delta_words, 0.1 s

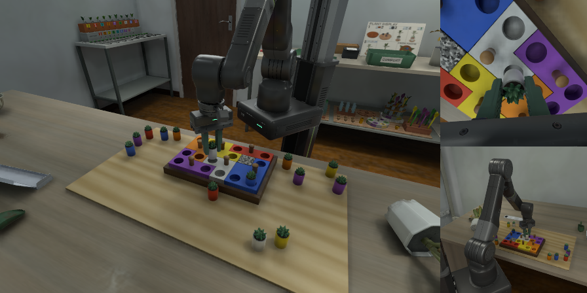R -22 366 553, 0 100 0, -90 0 -43, 28. Base. Camera 454, 0 54 84, 100 0 0

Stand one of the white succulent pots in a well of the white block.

R down 13 close 2 B500500500
